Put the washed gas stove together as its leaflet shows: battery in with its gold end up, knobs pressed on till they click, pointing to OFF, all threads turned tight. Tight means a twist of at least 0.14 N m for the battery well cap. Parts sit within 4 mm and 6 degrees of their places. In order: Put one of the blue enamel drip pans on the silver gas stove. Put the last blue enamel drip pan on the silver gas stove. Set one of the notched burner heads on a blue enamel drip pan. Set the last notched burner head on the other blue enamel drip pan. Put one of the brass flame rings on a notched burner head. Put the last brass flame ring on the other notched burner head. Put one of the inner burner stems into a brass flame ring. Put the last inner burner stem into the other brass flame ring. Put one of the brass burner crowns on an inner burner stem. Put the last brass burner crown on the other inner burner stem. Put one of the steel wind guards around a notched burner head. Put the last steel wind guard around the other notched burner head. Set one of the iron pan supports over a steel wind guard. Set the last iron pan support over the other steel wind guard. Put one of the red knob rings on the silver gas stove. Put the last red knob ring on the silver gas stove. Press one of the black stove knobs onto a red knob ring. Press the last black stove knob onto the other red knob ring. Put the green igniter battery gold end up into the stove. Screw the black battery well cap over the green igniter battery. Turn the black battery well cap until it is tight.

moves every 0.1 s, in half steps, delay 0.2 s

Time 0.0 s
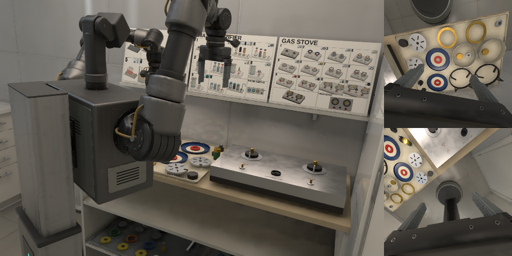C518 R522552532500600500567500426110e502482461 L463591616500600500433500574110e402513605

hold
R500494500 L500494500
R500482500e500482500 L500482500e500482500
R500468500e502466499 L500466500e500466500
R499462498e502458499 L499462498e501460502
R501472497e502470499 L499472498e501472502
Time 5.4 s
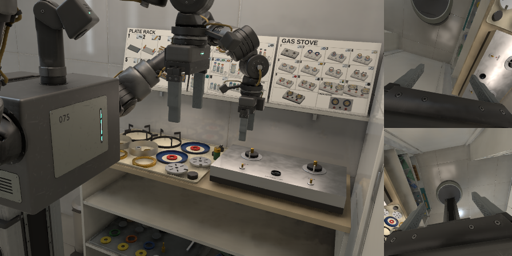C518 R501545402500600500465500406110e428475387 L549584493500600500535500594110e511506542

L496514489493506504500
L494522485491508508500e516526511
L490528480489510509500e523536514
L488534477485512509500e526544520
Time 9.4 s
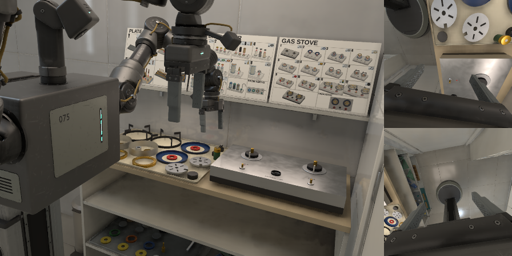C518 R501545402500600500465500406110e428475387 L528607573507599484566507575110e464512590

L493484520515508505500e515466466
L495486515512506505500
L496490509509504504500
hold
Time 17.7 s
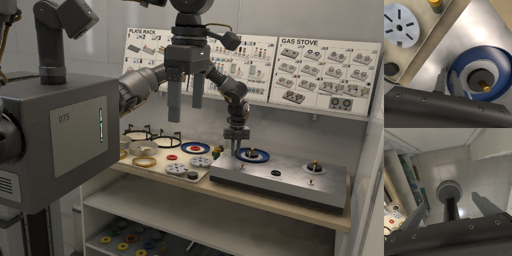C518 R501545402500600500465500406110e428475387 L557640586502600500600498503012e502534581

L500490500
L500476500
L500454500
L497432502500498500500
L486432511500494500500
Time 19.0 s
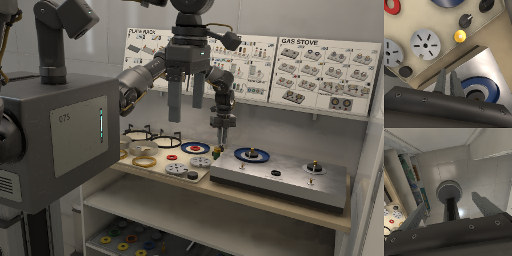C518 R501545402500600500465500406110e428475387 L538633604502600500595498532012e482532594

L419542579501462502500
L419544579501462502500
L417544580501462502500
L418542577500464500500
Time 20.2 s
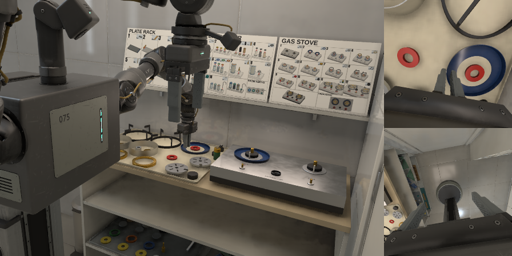C518 R501545402500600500465500406110e428475387 L501652638501600500561500579012e466540603

L499502498
L499516498
L499530498
L499538498
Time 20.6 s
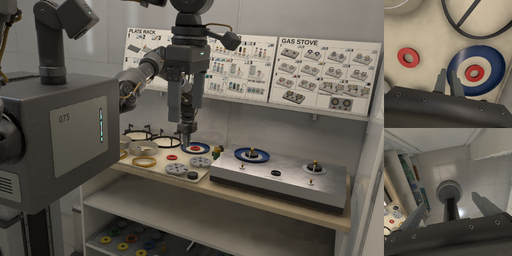C518 R501545402500600500465500406110e428475387 L501652638501600500561500579012e466540603

L500534500
L500522500
hold
hold
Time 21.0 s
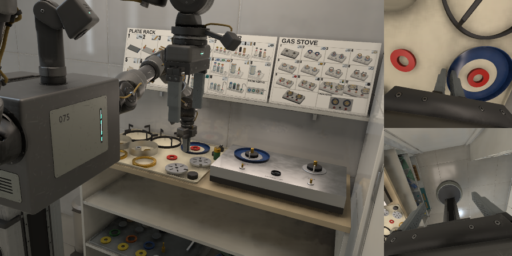C518 R501545402500600500465500406110e428475387 L501659638501600500561500579012e468545603

L500498500500500500488
hold
L500500500
hold
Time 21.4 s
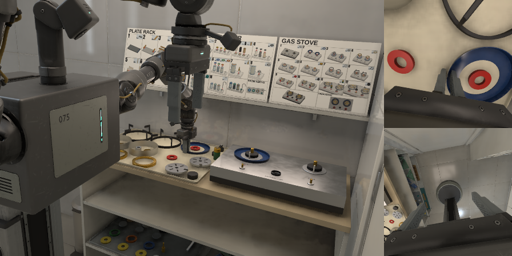C518 R501545402500600500465500406110e428475387 L501660638501600500561500579011e468546604

L500498500
L501486497
L504468495500502500500
L514444485502510499500
L528426469502518499500
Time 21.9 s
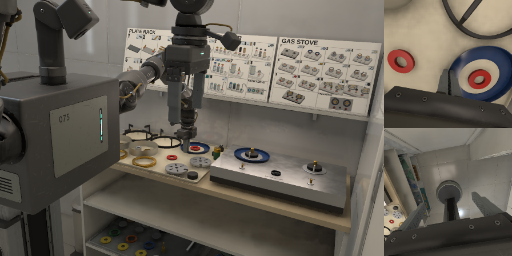C518 R501545402500600500465500406110e428475387 L501659638500600499561500579003e468545603

L544420453503526501500
L554424442500532500500
L563432434500538500500
L567442432500540500500
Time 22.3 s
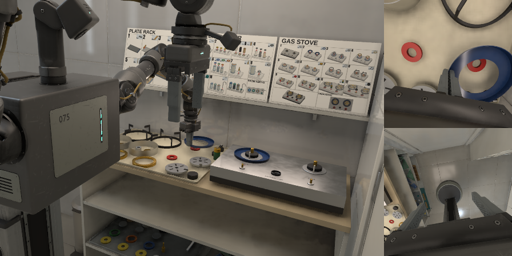C518 R501545402500600500465500406110e428475387 L506647633500600500569499572003e467536601

L568442430500540500500e532462472
L566440431500538500500e534460468
L568438430499540498500
L566446428499540498500
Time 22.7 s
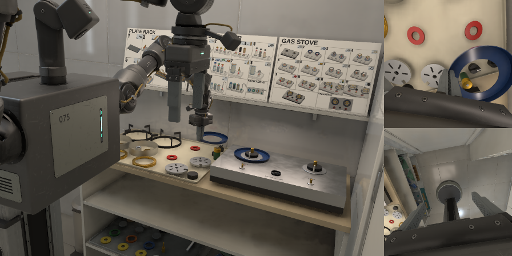C518 R501545402500600500465500406110e428475387 L519635620500600500586500552003e472528597

L568462430499540498500
L568476430500540500500
L569486431502540499500
L568494430501540497500
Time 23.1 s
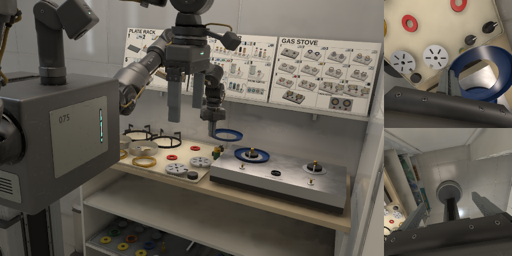C518 R501545402500600500465500406110e428476387 L532625607500600500596500527003e479522590

L566498431499538498500
L560500436499534498500
L548504451499528498500
L532506467499518498500
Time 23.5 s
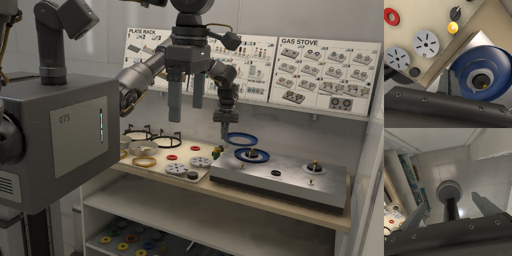C518 R501545402500600500465500406110e428476387 L545624594500600500600500500003e490521583

L516504484499510498500
hold
hold
hold
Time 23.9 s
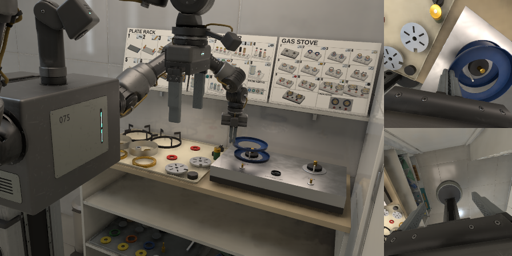C518 R501545402500600500465500406110e428476387 L552625586500600500599500486003e497521578

hold
B503500500
B511500500
B524500500
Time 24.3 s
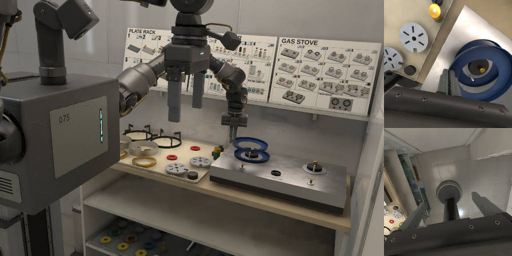C518 R501545402500600500465500406110e428476387 L552625586500600500599500486003e497522578

L505500497 B537500500
B547500500
B555500500
B561500501
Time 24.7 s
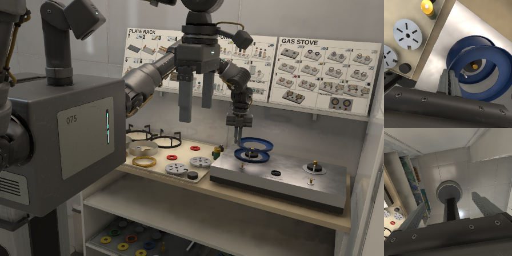C518 R509544399501600500465500406110e437475384 L560624583500600500599500486003e506522575

B564500501
B566500501
B563500500
B558500500
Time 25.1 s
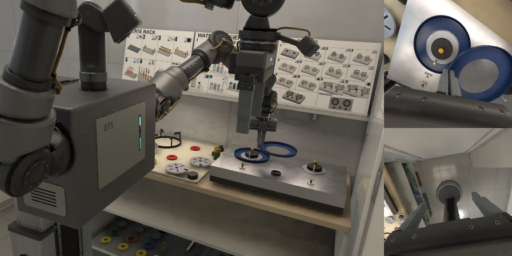C518 R533545390500600500465500406110e461476375 L584625574500600500599500486003e529521566

B551500500
B542500500
B532500500
B519500500
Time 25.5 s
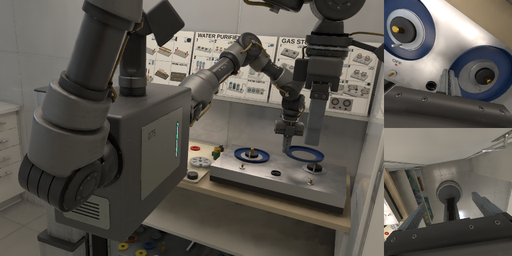C518 R558545381499600500465500406110e484476366 L609625565499600500599501486003e553521557

hold
hold
hold
hold
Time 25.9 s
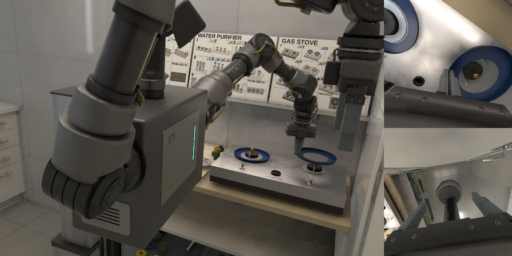C518 R567545377499600500465500406110e493476363 L617625562499600500599501486003e561521554

hold
hold
hold
hold
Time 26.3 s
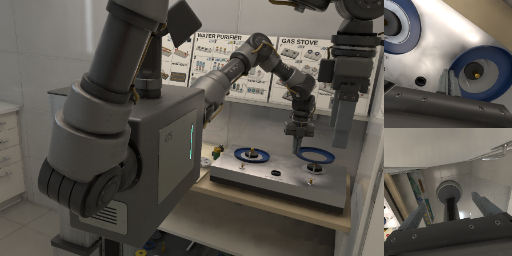C518 R565545378500600500465500406110e493476363 L616625562500600500599500486003e561521554

L497508499
L501524497
L506546494498500497500
L509558492
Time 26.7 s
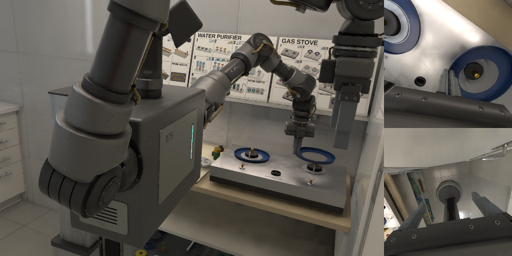C518 R565545378500600500465500406110e493476363 L616625562500600500599500486003e561522554

L508556493
L503542498501500497500
L502526499
L499516498
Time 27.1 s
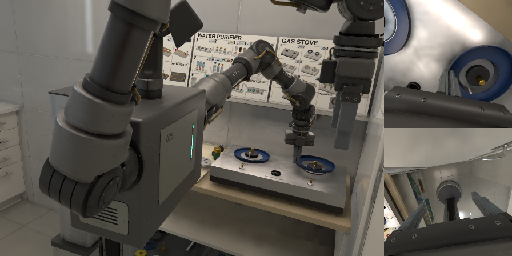C518 R566545378500600500465500406110e493476363 L617635561500600499599499486003e564528556

L499508498
hold
hold
L500502500500500500510
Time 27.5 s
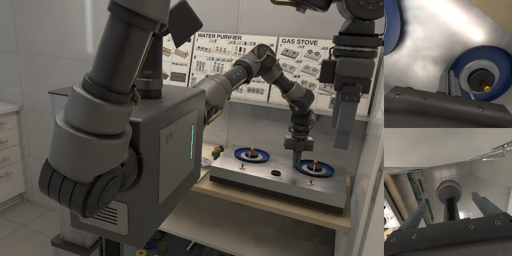C518 R565545378500600500465500406110e493476363 L618639561502600499599498486003e565531556

L500502500500500500508
hold
hold
L500490500
L500476500
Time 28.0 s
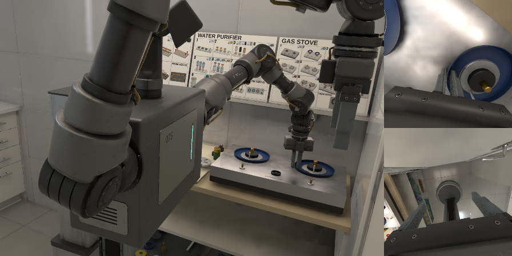C518 R565545378500600500465500406110e493476363 L618640561501600499599499486011e565531556

L497452499
L493430500
L476428503500500500540
L449446507500500500540
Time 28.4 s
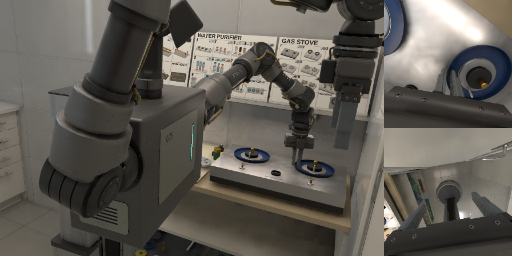C518 R566545378500600500465500406110e493476363 L618635561502600499599498486011e564528556

L419474513498500501540
L395494518499500503540e419474539
L381506519501500502540e412474536
L377510520501500502540e412474529
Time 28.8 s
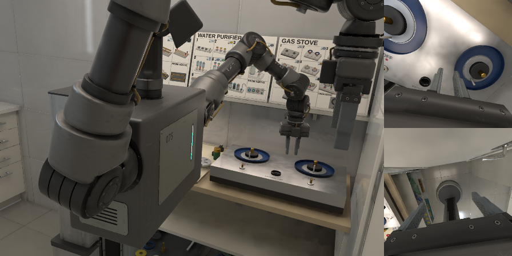C518 R566545378500600500465500406110e493476363 L609625562502600499599498486033e553521560

L377512517500500500540e416476522
L377512520499500503535
L377512520
L377512520
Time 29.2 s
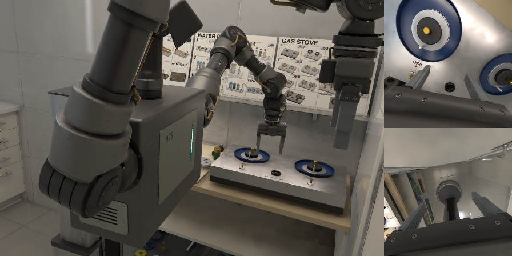C518 R565545378500600500465500406110e493476363 L586626566502600500599498486090e536516566

L377512520
L379512519
L377512520
L377512520
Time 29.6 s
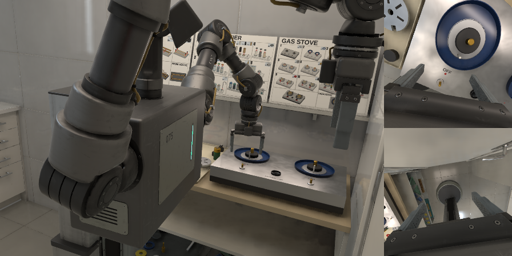C518 R565545378500600500465500406110e493476363 L562629569501600499599499486110e521511567

L378512521501500502500
L380512520
L379514519
L379518519
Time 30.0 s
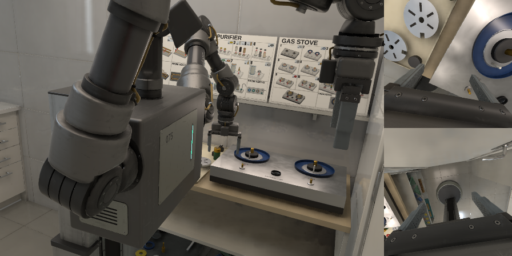C518 R565545378500600500465500406110e493476363 L539632573501600499599499486110e506508566

L381530519
L387546518e451524508
L396558517e488528519
L401562517e500534523
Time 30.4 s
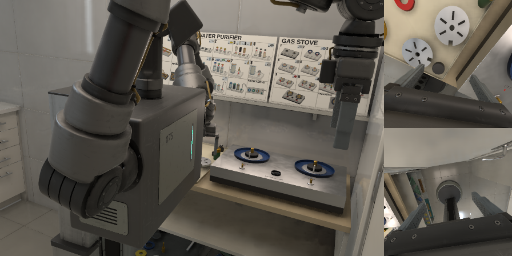C518 R565545378500600500465500406110e493476363 L515635576501600500599499486110e490509565

L416556515
L441542510501500502500
L464524505
hold
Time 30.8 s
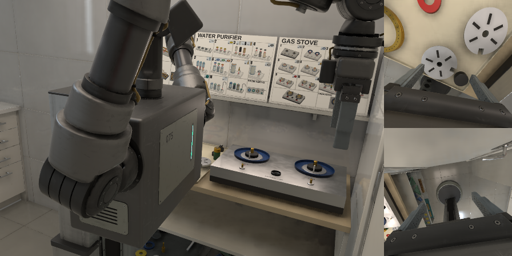C518 R566545378500600500465500406110e493476363 L496647579501600499599499486110e487516569

L496502500
hold
hold
L500516500
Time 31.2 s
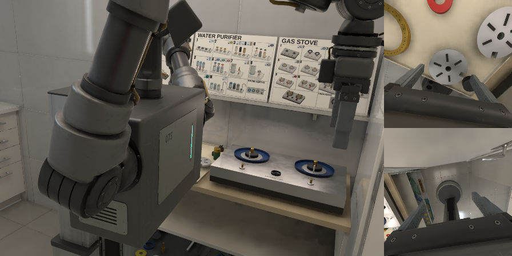C518 R565545378500600500465500406110e493476363 L492650580500600500599500486110e485519570

L500532500
L500542500
L502538499
L500524500
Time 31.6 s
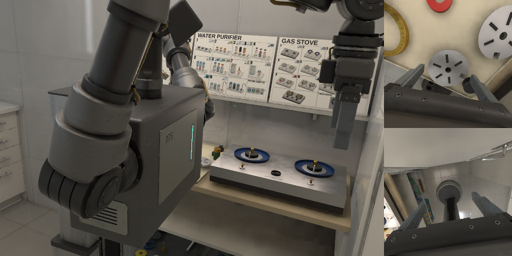C518 R565545378500600500465500406110e493476363 L492653580500600500599500486110e485521572

hold
hold
L499498498500500500483
L500500500
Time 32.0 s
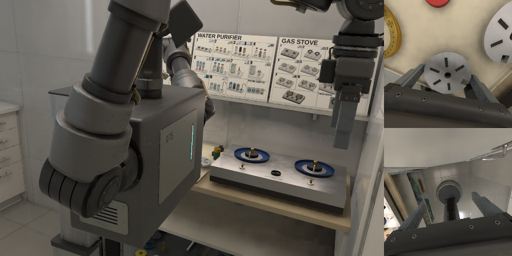C518 R565545378500600500465500406110e493476363 L492658580500600500599500486110e485526574

hold
hold
hold
hold
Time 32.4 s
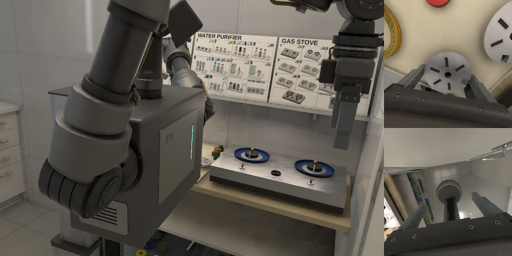C518 R565545378500600500465500406110e493476363 L492658580500600500599500486104e485526574

L500498500500500500490
L502484499
L504466500
L520440495500506500500
L542422492502514499500
L569418487502524499500
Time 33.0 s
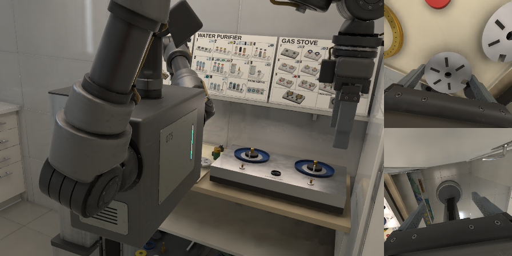C518 R565545378500600500465500406110e493476363 L492656580500600500599500486104e485523573

L590426484500530500500
L602436484498532501500
L608442482500534500500
L611450483499536498500
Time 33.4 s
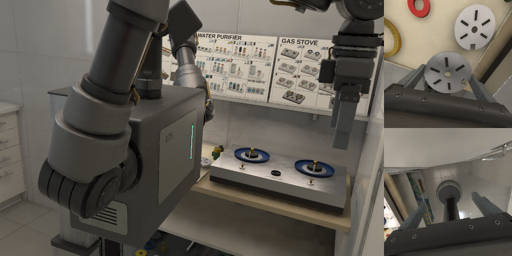C518 R565545378500600500465500406110e493476363 L504641578500600501596500472104e493510567

L614458481499538498500
L614464481499538498500
L616466480500538500500
L617466482500538500500
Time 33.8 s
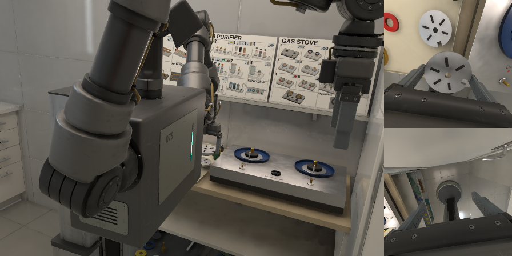C518 R565545378500600500465500406110e493476363 L525631575500600500587500450104e507502561

L619468481500538500500
L619474481499538498500
L619482481499540498500
L619490481499540498500
